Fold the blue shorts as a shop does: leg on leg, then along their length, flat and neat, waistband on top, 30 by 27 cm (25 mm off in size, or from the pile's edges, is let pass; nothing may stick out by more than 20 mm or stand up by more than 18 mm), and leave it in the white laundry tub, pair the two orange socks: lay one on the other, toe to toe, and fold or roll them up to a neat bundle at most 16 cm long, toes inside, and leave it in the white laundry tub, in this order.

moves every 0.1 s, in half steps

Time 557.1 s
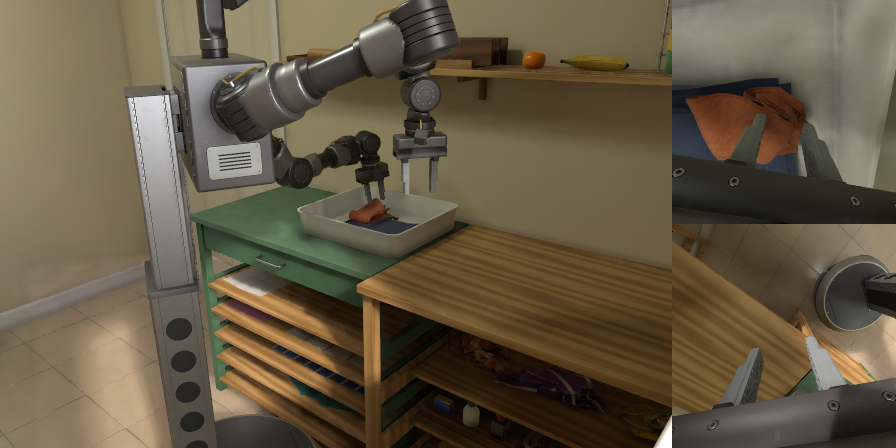C519 R543595568500600500401500488048e535506510 L531657749513599506590486542040e462615702

L500512500
L500512500
L498512499500502500500
L500512500
L500512500
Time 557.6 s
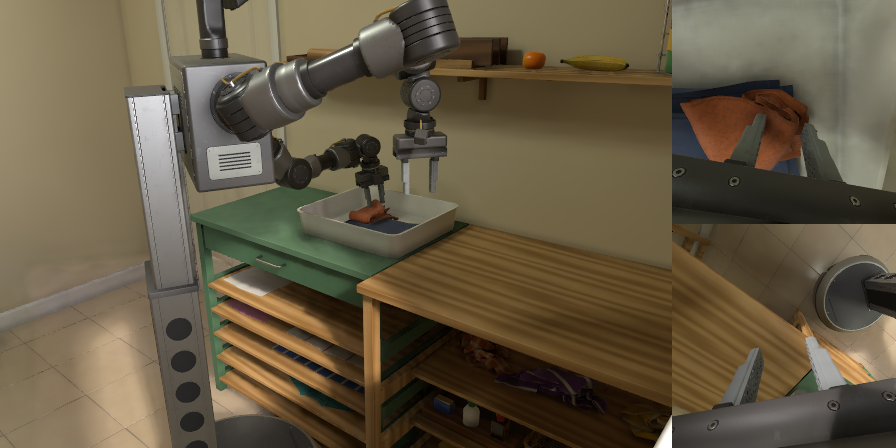C519 R543595568500600500401500488048e535506510 L531660749513599506590486541040e461615702

L500512500
L497512501
L500512500
L500510500
hold
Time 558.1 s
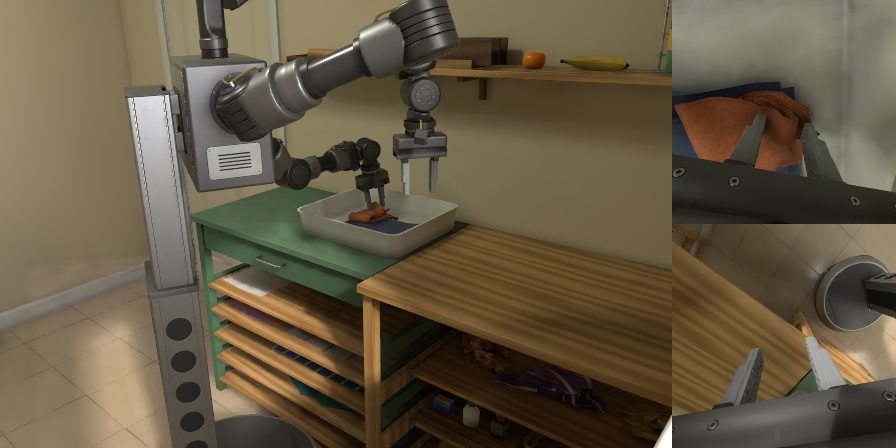C519 R542595568500600500401500488048e535506510 L531663749513599506590486541040e460616702

hold
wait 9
L500500500502500497500
L500498500505500492497
L498498499506500487500
L497498498507500485493
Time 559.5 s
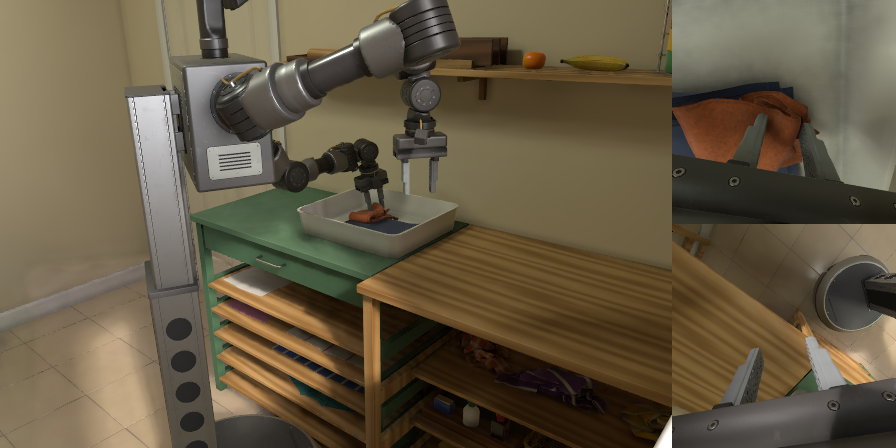C519 R543595568500600500401500488048e535507510 L531663749518598508589480541037e458618701

L494500499506500487500
L495500497504500490497
L495500497503500492500
L497500498503500495495
L496502500
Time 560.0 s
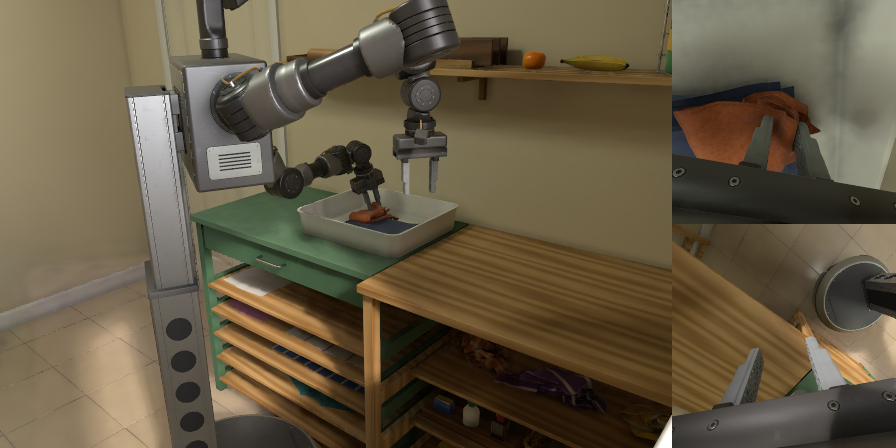C519 R543595568500600500401500488048e535506510 L529663749526596511587472540025e454622697

L496502500501500498495
L494502499
L495502497500500500495
L495502497
L495502497500500500493
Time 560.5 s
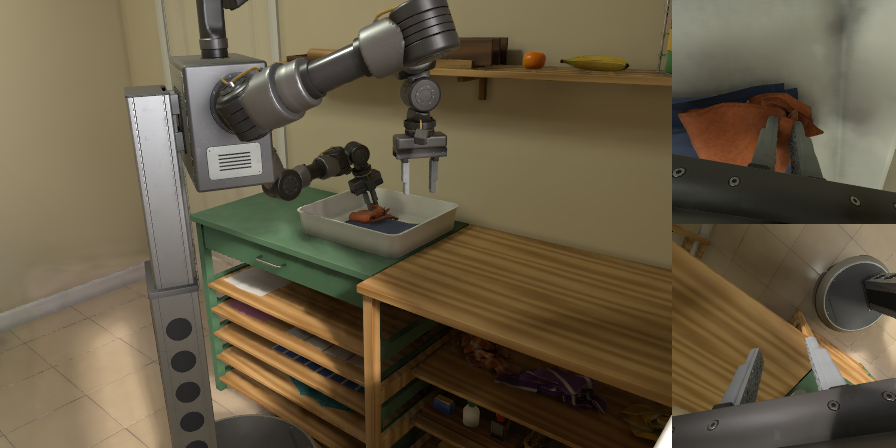C519 R542595568500600500401500488048e535506510 L528663748526596512587471540015e453623696

L495502497500500500493
L492502497
hold
hold
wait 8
L500498500499500502500
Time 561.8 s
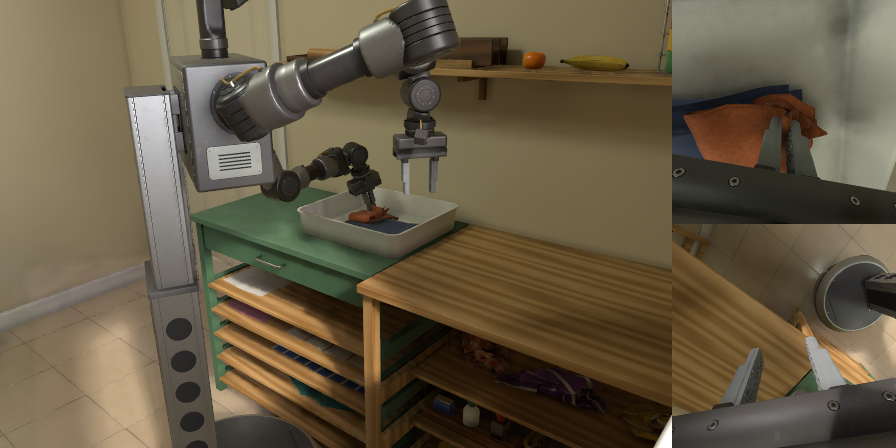C519 R543595568500600500401500488048e535506510 L527664748526596512587471540008e452623695

L502496501498500503500
L503494502497500505500
L503494502497498505500
L503490502499498506500
L503490502499498506500
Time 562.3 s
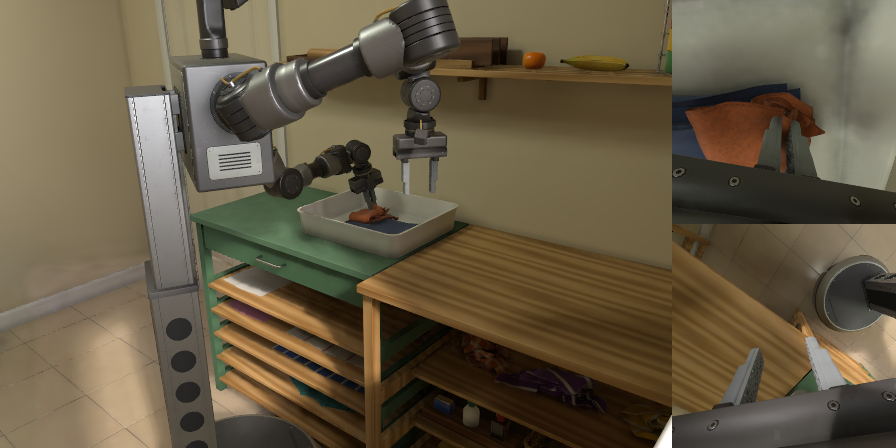C519 R543595568500600500401500488048e535506510 L528662748523597511588475541008e454621697

L502492501497498508500
L503492502496498507500
L503490502497498505500
L503492502497498505500
L502494501497498505500
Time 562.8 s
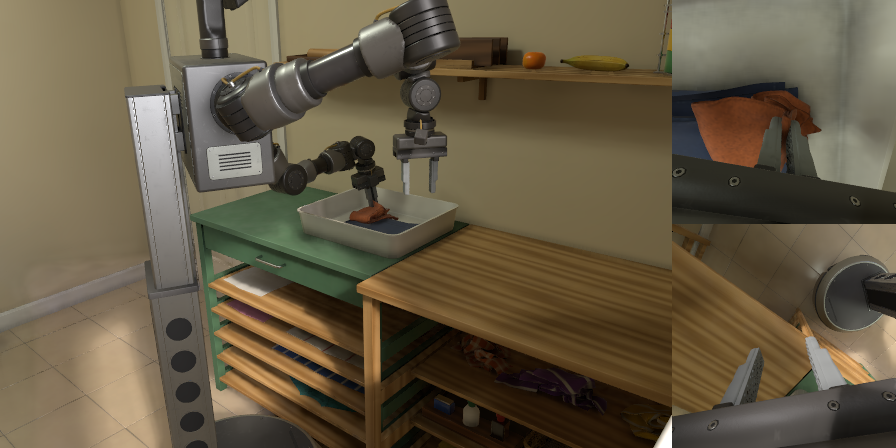C519 R543595568500600500401500488048e535506510 L528660749518598509588480543008e457619699

L502494501
hold
L500500500499500502500
hold
hold
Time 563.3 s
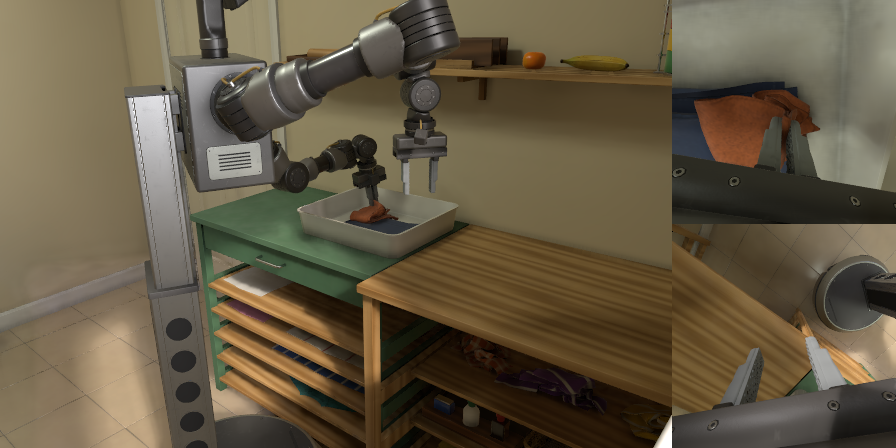C519 R542595568500600500401500488048e535506510 L529659749515599507588483544008e459618700

hold
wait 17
L498496499
L495492497
L493490496501500498500
L492490495
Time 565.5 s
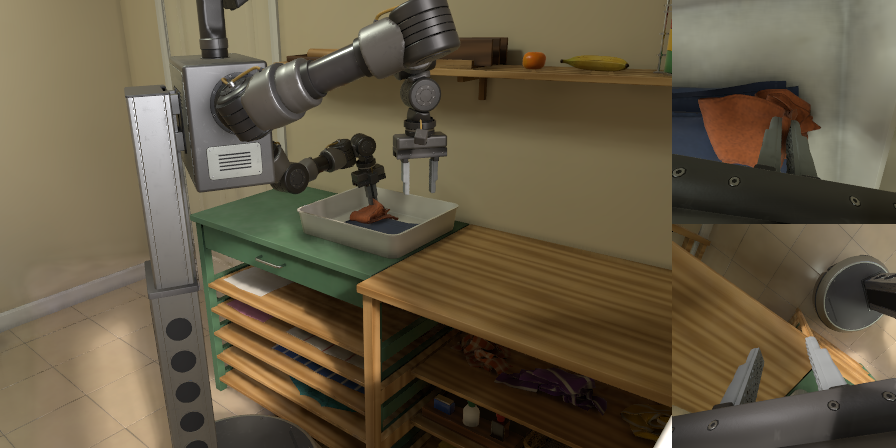C519 R543595568500600500401500488048e535506510 L528658748516598508588482544008e458618699

L490490494
L489490495
L489488495500502500500
L489488495
L488488493501502498500
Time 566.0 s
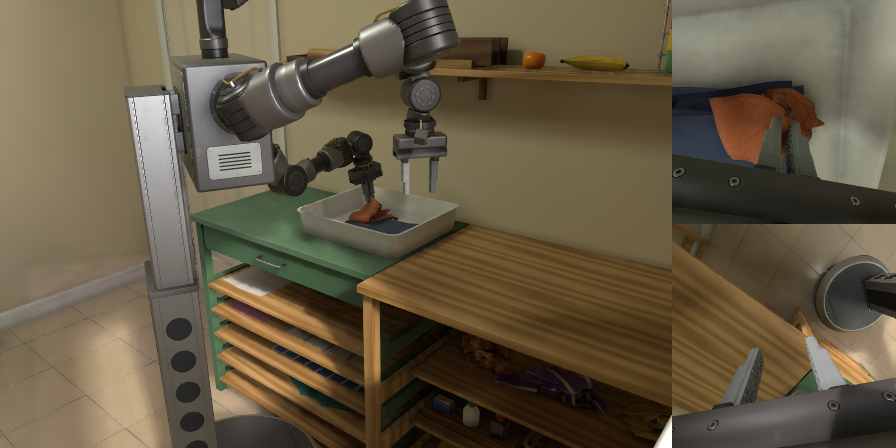C519 R543595568500600500401500488048e535506510 L525655747517598508588482543008e457620697

L486488492
L485488490501500498500
L485486493501500498500
L485488493501500498500
L485488490502502497500
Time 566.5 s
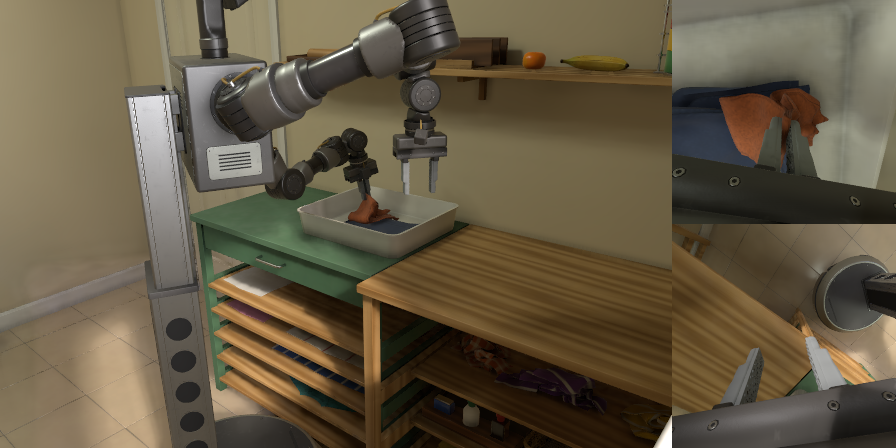C519 R543595568500600500401500488048e535506510 L522652745518598509588480542008e456622693

L485490490502502497500
L485490490502500497500
L485490490502500497500
L485490490502500497500
L485490490501502494500
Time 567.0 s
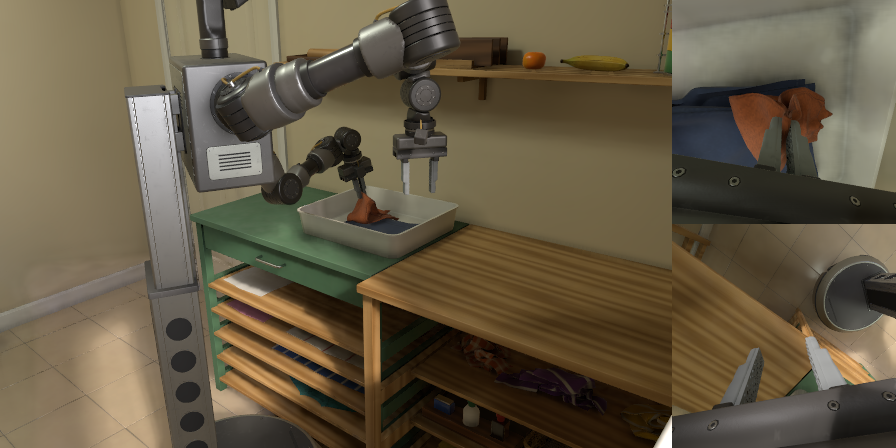C519 R543595568500600500401500488048e535506510 L518650743522597511588476541008e453624689

L486490492501502494500
L486492492503500495500
L486494492502500497500
L486494492502500497500
L488494493502502497500
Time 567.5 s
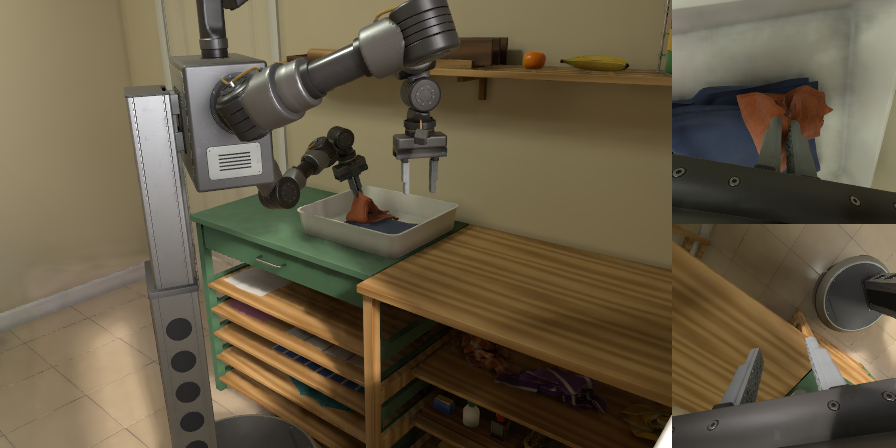C519 R543595568500600500401500488048e535506510 L514648741526596512587471540008e452626684

L488494493502500497500
L488496493500500496500
L490496494500500496500
L492496495
L495496497501500498500
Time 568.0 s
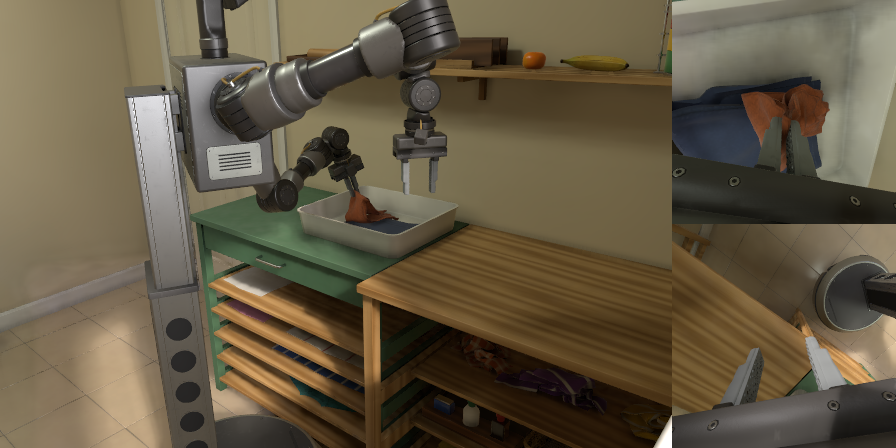C519 R542595568500600500401500488048e535506510 L512647739529595513586468540008e450628680

hold
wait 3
L501498498
L501494498501500498500
L501492498
L499490497
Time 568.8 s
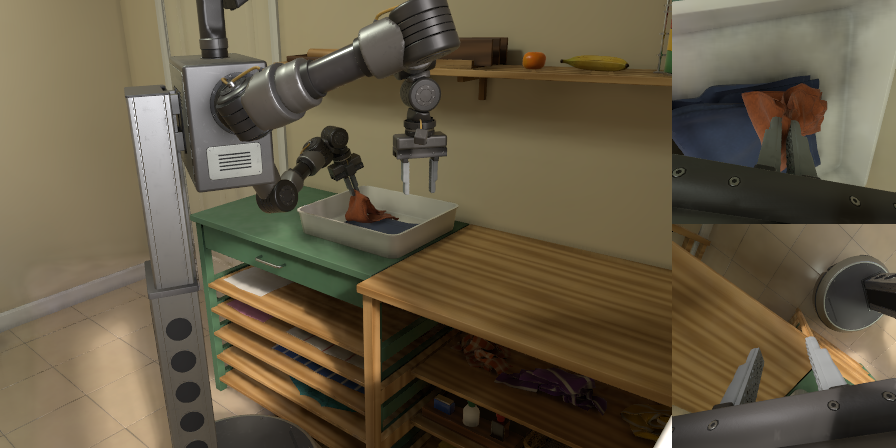C519 R543595568500600500401500488048e535506510 L512646739530594514586467539008e450628679

L498488499501500498500
L498488499
L500488500502500497500
L500486500
L498486499
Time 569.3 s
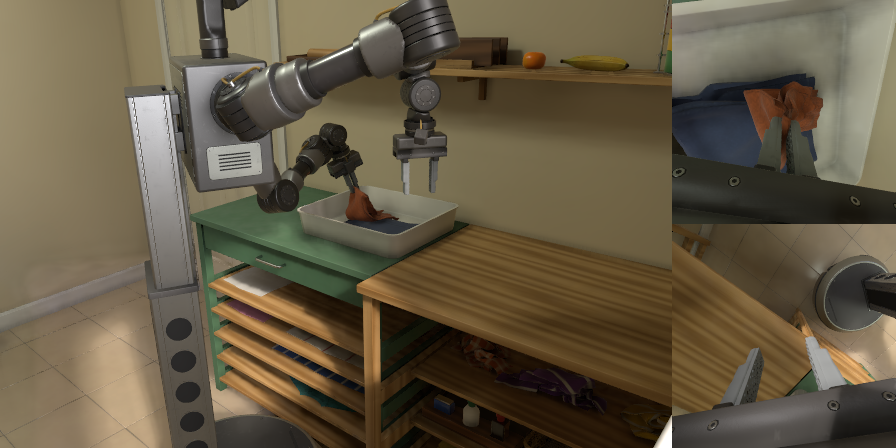C519 R543595568500600500401500488048e535506510 L512643739532594515585465539008e451627678

L498486499499500497500
L498488499
L500490500502500497500
L501492498
L499494497
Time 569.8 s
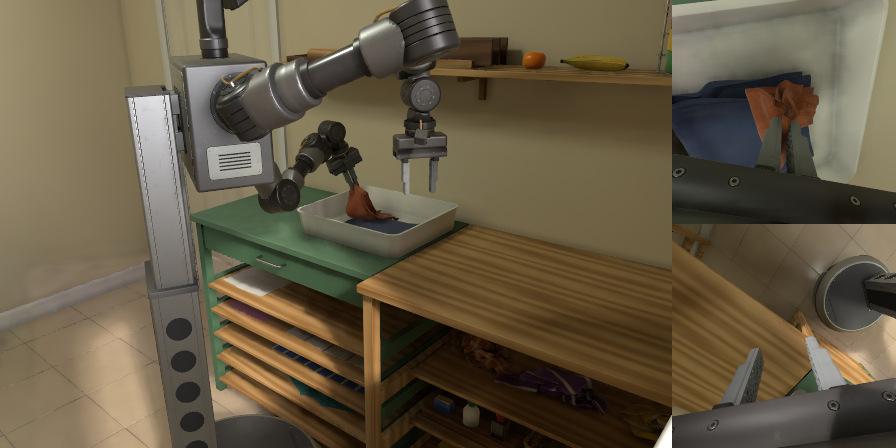C519 R543595568500600500401500488048e535506510 L512640738534593516584463539008e452627677

hold
hold
hold
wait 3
L500502500
L500506500499500502500
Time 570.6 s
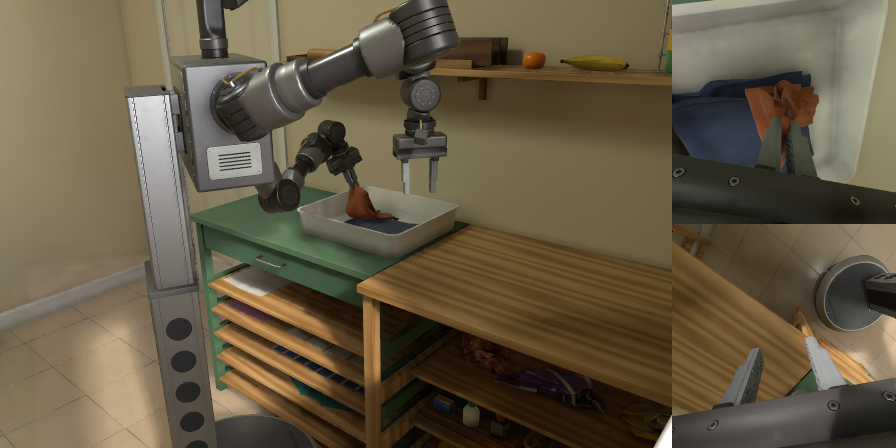C519 R543595568500600500401500488048e535506510 L512640738534593516584463539008e452627677

L502510501498500503500
L502512501497500505500
L503512502497500505500
L504512500497498505500
L504514500497498508500
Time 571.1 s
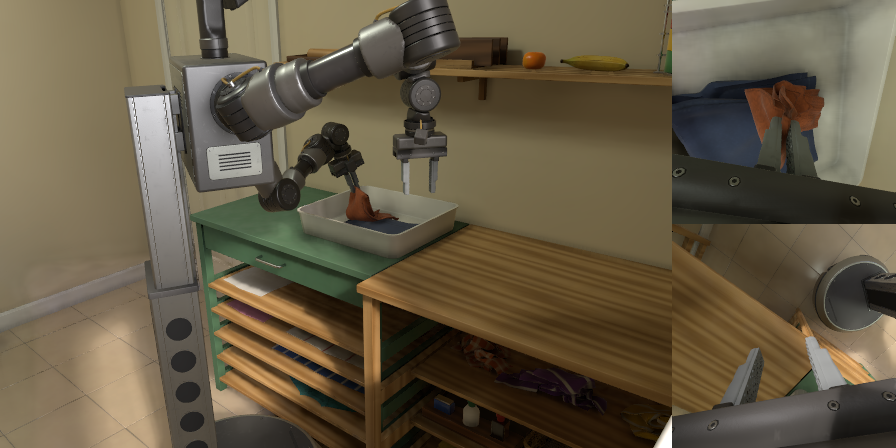C519 R543595568500600500401500488048e535506510 L513643738529595514586468540008e452627679

L503514502497498508500
L503514502496500507500
L505512503496500507500
L505512503496498507500
L507512504497498508500
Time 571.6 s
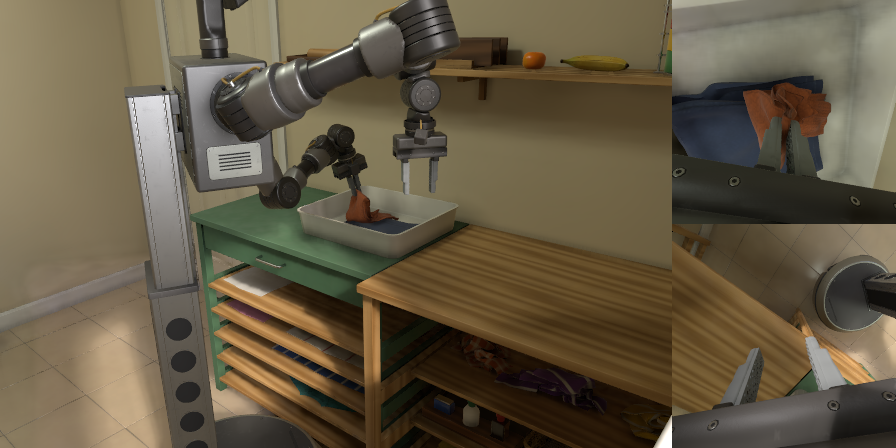C519 R543595568500600500401500488048e535506510 L513646739523597511587474542008e452626683

L507512504497498505500
L508512505497498505500
L510510506497498505500
L510510506497500508500
L509510508497498508500
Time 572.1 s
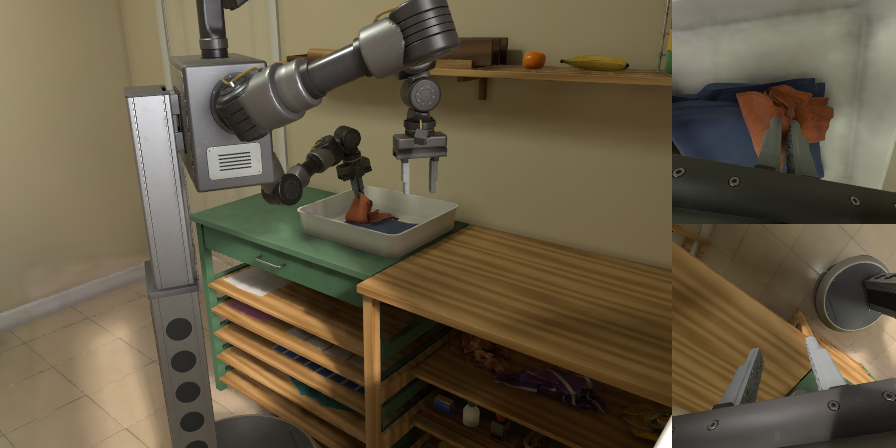C519 R542595568500600500401500488048e535506510 L516649740518598509588480543008e454625687

L509510508497498505500
L511508509497498505500
L509508508497498505500
L509506508497498505500
L509504508
